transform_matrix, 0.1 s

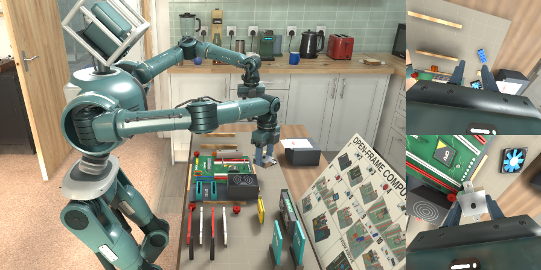R 576 -33 101, 0 0 -100, 68 73 1, 53. L 554 268 167, 1 0 -100, 100 0 1, 38. Base. Camera 376 -1080 683, -2 91 -42, 100 2 0
right matrix: -0.731 0.682 0.004 0.576 0.682 0.731 0.004 -0.033 0.000 0.005 -1.000 0.101; gripper: 0.053
left matrix: -0.002 1.000 0.011 0.554 1.000 0.002 0.003 0.268 0.003 0.011 -1.000 0.167; gripper: 0.038
base: 0.000 0.000 0.000

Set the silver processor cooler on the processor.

right matrix: -0.895 0.447 -0.003 0.538 0.447 0.895 0.002 -0.019 0.004 0.000 -1.000 0.119; gripper: 0.043
left matrix: -0.002 1.000 0.012 0.554 1.000 0.002 0.004 0.268 0.004 0.012 -1.000 0.167
